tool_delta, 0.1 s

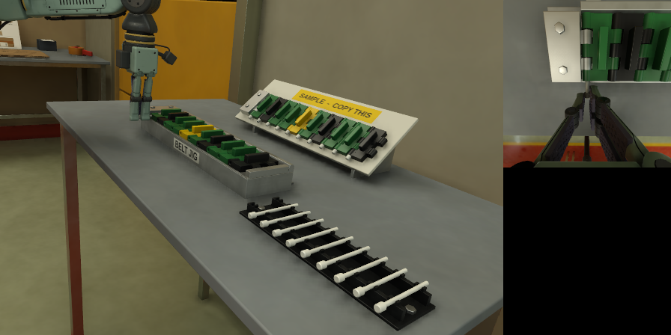R -239 217 904, -1 100 0, 59 1 -81, 7. Base. Camera 269, 4 34 94, 99 -11 0

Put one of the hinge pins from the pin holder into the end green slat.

R500500500500500500510 B500500500
